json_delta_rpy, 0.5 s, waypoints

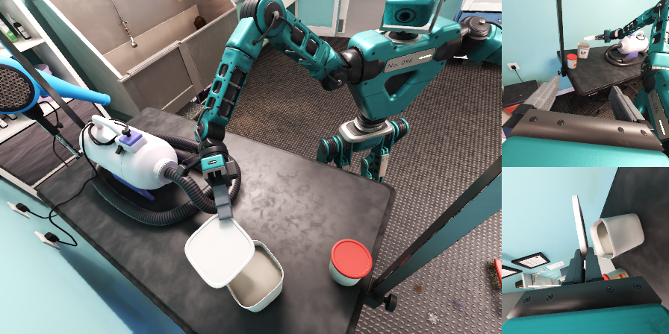R 423 -638 200, 93 -3 -36, -36 1 -93, 9. L 317 97 345, 24 -91 -33, -97 -24 -4, 94. Camera 688 -570 637, -65 3 -76, 21 97 -15

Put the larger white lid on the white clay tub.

{"right": {"position": {"x": 59.1, "y": 51.6, "z": -4.4}, "rotation": {"roll": 0.1, "pitch": -1.6, "yaw": -6.1}, "grip": 0.08}, "left": {"position": {"x": 0.0, "y": 0.1, "z": -0.2}}}
